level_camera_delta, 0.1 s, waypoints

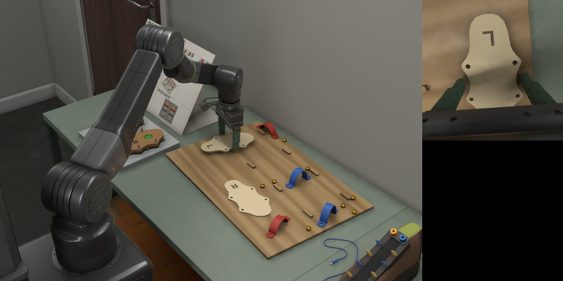R 51 1035 1567, 0 100 0, -42 0 91, 92. Base. Camera 1071, 0 55 83, 100 1 0

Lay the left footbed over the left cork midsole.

R500505500500500500460 B500500500
